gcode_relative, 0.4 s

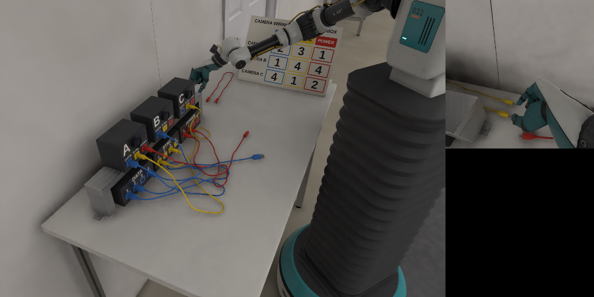R 410 -648 67, 42 24 -88, 51 -86 0, 11, tips 15 28 124, 15 64 125, 7 43 75, -10 40 66, -21 39 60. Base. Camera 895 498 722, -37 -69 -62, -88 47 1

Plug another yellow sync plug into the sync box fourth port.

G91 G1 X17.8 Y11.5 Z-23.7 A0.1 B-0.1 C1.0 S9.0
M100 (thumb) 0.0 1.1 0.0
M100 (index) 0.3 -1.5 0.0
